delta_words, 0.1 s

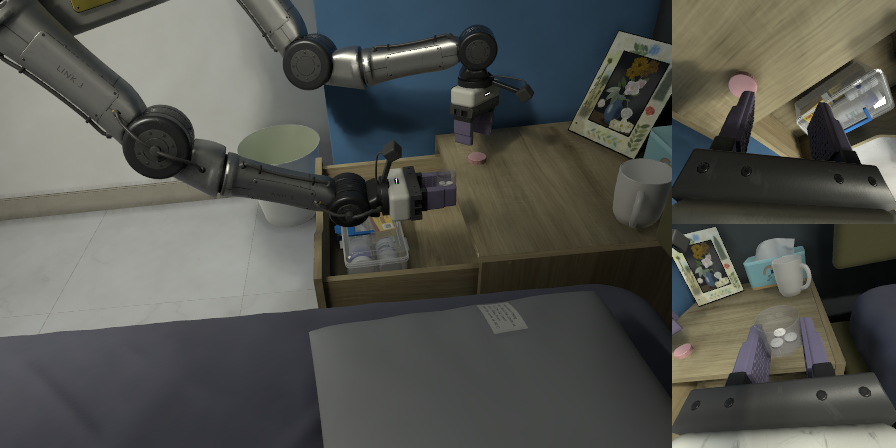R 139 529 788, 100 0 4, 4 0 -100, 33. L 230 539 1002, -1 99 -10, -72 -8 -69, 56. Camera 1100, -6 59 80, 99 10 0

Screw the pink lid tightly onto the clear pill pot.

R right 0 close 32 L right 14 down 23 away 33 tipaway 4 ccw 7
